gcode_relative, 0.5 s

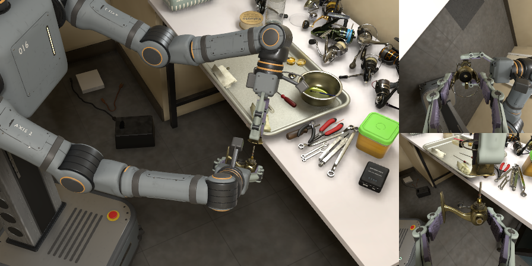R 641 18 91, 0 82 -58, 100 0 0, 80. L 663 73 175, 1 -57 -82, -1 -82 57, 54. Camera 792 -751 1037, -22 65 -73, 95 31 -1

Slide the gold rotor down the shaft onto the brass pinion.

T1 G91 G1 X0.0 Y0.1 Z0.0 A0.0 B0.0 C0.0 S73.9
T2 G91 G1 X-0.4 Y-11.1 Z-13.3 A0.6 B0.8 C-0.5 S50.3
